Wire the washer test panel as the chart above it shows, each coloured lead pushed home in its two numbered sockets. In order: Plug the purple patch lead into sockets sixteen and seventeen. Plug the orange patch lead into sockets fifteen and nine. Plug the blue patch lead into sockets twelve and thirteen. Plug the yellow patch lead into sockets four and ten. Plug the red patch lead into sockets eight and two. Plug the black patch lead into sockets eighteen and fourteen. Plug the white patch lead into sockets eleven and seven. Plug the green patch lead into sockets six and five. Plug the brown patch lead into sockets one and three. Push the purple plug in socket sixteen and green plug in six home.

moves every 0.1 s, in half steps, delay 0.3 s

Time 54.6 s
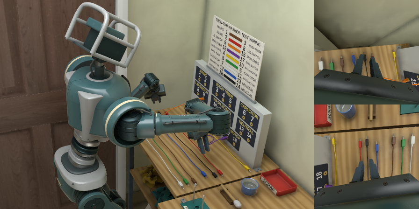C530 R567766614529593475419510442017e565691558 L511767725514583554597477510020e449767673

R498536474495510504500 L486536495498488499500
R500526490 L497526498
R500512500500502500500 L500514500500498500500
R500504500
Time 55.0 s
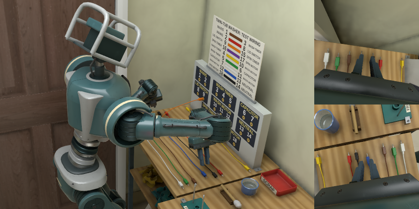C530 R566774602519591464411501455017e565695552 L505775723506583555592475529020e446769665

R500500500500500500500
R500500500
R500502500 L500500500
R499510502 L500510500
R499520502500498500500 L500520500
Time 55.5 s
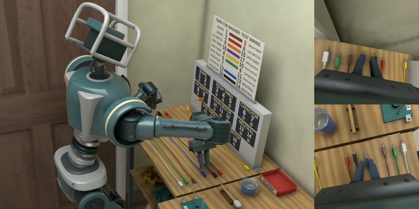C530 R566777601518591464410500456017e565697552 L505777723505583555592474531020e445770664

R500530500 L500530500
R500534500 L500532500
R499528502 L500528500e487502498
R499518502 L500518500e489502502
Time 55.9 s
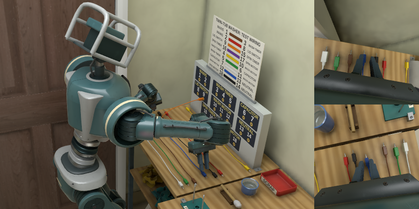C530 R566780601518591464410500456017e565698553 L505780723505583555592474531020e444770663

R500510500 L500510500
hold
hold
R500500500500500500483 L500504500498500499480
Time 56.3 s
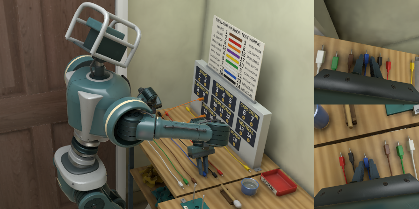C530 R566785601518591464410500456017e565702554 L505785723505583555592474531020e441771662

hold
hold
hold
hold
L498504499
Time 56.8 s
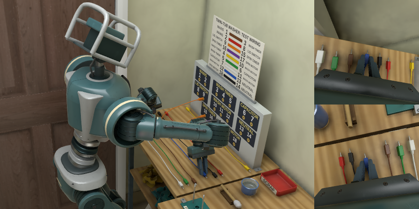C530 R566785601518591464410500456011e565702554 L505785723506583555591474531011e441771662

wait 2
R500490500 L498494499
R499476502501498498500 L499482497
R490454500503496492500e502470494 L502454497500504500500
R483436500505492489500e502456490 L506434492500508500500
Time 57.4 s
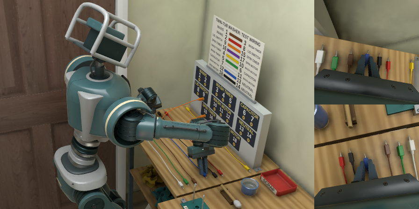C530 R566785601518591464410500456011e565702554 L505785723506583555591473531011e441771662

R481428504507484486500 L514426487499514497500
R484432506507478483500 L523430482498518496500
R500450514506472487500 L537444475498524496500
R517468521503468495500 L552458468498528496500
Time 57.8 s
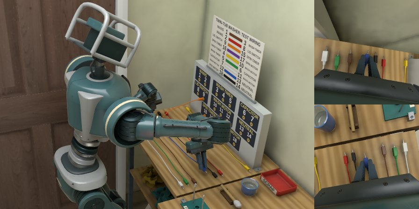C530 R564776602524591467412506453011e565696552 L506776722507584554592474528011e444770664

R528482527501466498500 L561468462498530496500
R533486530501464498500 L565472460499530494500
R533486530500464500500 L565474460497530493500e531488504
R533486530502464501500 L563472461497530493500
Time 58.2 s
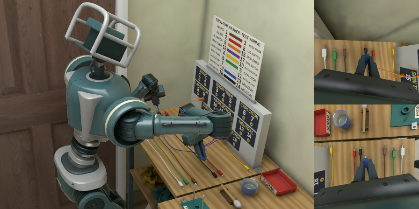C530 R563765604537590477424515436011e565689550 L514764716519584551595471512011e452768667

R531486529503464499500 L562472460496530495500
R531486529503462499500 L563472458496532495500
R531486529502462501500 L563472458497532493500
R531486529500464500500 L563472458497530493500
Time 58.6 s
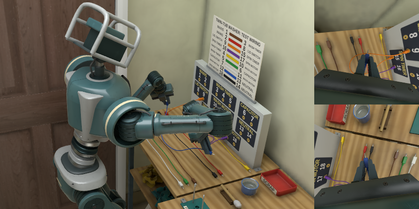C530 R571761611542590488444516419011e564686549 L527758708533584544594467491011e459765667

R530486531500464500500 L563472458497530493500
R530486531502464501500 L563472458499530494500
R528486529503464499500 L560472459498530496500
R528486529501464498500 L558472458496530495500
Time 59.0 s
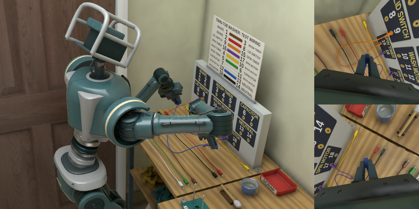C530 R577758617544590501469516406011e564685546 L541751699546583532588463470011e467761667

R529486528500464500500 L560474456497530493500
R527486528502464501500e498492499 L560480456497530493500
R525490527502468501500 L559494451497532493500
R521494526501470498500 L556508447497534493500
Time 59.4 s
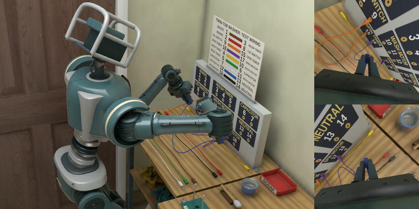C530 R584755624542590513496517402011e564684544 L555745689555581519578459452011e476756666

R516498526501474498500 L554526443497534493500
R515500525500476500500 L551536440497534493500
R516502523500478500500 L551542440497534493500
R518504523500480500500 L549538447496532495500
